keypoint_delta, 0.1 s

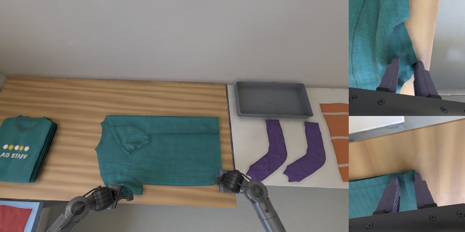R 233 884 -13, 0 100 1, -4 1 -100, 28. L -274 884 -75, 0 100 0, -21 0 -98, 29. Base. Head 2 69. Camera 898, 0 93 36, 100 0 0

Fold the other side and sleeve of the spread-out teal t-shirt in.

R500502499499500495500500504 L500502500500500504498500495 B500500500
